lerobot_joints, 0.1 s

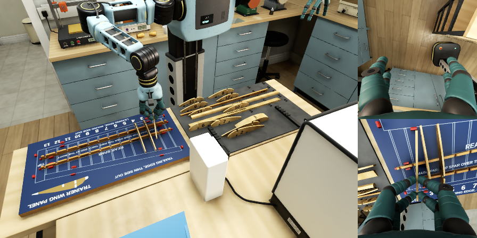R joints 71 102 -82 117 -91 79 -51, 338 -455 953, 0 1 -100, -40 -92 -1, 0, tips 19 -8 130, 19 7 130, -19 7 131, -19 -8 130. L joints 57 115 -46 111 -73 97 -87, 303 505 1111, 0 0 -100, 0 -100 0, 112, tips 19 66 131, 19 -66 131, -19 -66 131, -19 66 131. Torso joints 731. Base. Camera 931 -715 1482, -64 40 -66, 55 83 -3
{"right_j1.pos": 71.2, "right_j2.pos": 102.1, "right_j3.pos": -82.1, "right_j4.pos": 117.2, "right_j5.pos": -90.6, "right_j6.pos": 78.8, "right_j7.pos": -50.9, "right_grip.pos": 0, "right_thumb_x.pos": 18.6, "right_thumb_y.pos": -7.7, "right_thumb_z.pos": 130.2, "right_index_x.pos": 18.6, "right_index_y.pos": 6.9, "right_index_z.pos": 130.5, "right_middle_x.pos": -18.6, "right_middle_y.pos": 6.9, "right_middle_z.pos": 130.7, "right_ring_x.pos": -18.6, "right_ring_y.pos": -7.6, "right_ring_z.pos": 130.4, "left_j1.pos": 56.5, "left_j2.pos": 114.9, "left_j3.pos": -46.4, "left_j4.pos": 111.4, "left_j5.pos": -72.7, "left_j6.pos": 96.5, "left_j7.pos": -87.2, "left_grip.pos": 100, "left_thumb_x.pos": 18.6, "left_thumb_y.pos": 66.1, "left_thumb_z.pos": 131.0, "left_index_x.pos": 18.6, "left_index_y.pos": -66.2, "left_index_z.pos": 131.0, "left_middle_x.pos": -18.6, "left_middle_y.pos": -66.2, "left_middle_z.pos": 131.0, "left_ring_x.pos": -18.6, "left_ring_y.pos": 66.2, "left_ring_z.pos": 131.0, "t1.pos": 731.1, "forward.pos": 0.0, "left.pos": 0.0, "turn_left.pos": 0.0}

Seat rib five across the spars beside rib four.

{"right_j1.pos": 70.7, "right_j2.pos": 105.0, "right_j3.pos": -82.5, "right_j4.pos": 109.4, "right_j5.pos": -88.9, "right_j6.pos": 78.0, "right_j7.pos": -70.7, "right_grip.pos": 0, "right_thumb_x.pos": 18.6, "right_thumb_y.pos": 3.3, "right_thumb_z.pos": 125.2, "right_index_x.pos": 18.6, "right_index_y.pos": -10.0, "right_index_z.pos": 121.4, "right_middle_x.pos": -18.6, "right_middle_y.pos": -10.9, "right_middle_z.pos": 120.8, "right_ring_x.pos": -18.6, "right_ring_y.pos": 10.4, "right_ring_z.pos": 121.1, "left_j1.pos": 56.5, "left_j2.pos": 114.9, "left_j3.pos": -46.4, "left_j4.pos": 111.5, "left_j5.pos": -72.8, "left_j6.pos": 96.6, "left_j7.pos": -87.2, "left_grip.pos": 100, "left_thumb_x.pos": 18.6, "left_thumb_y.pos": 66.1, "left_thumb_z.pos": 131.0, "left_index_x.pos": 18.6, "left_index_y.pos": -66.2, "left_index_z.pos": 131.0, "left_middle_x.pos": -18.6, "left_middle_y.pos": -66.2, "left_middle_z.pos": 131.0, "left_ring_x.pos": -18.6, "left_ring_y.pos": 66.2, "left_ring_z.pos": 131.0, "t1.pos": 731.1, "forward.pos": -0.2, "left.pos": -0.2, "turn_left.pos": 0.0}
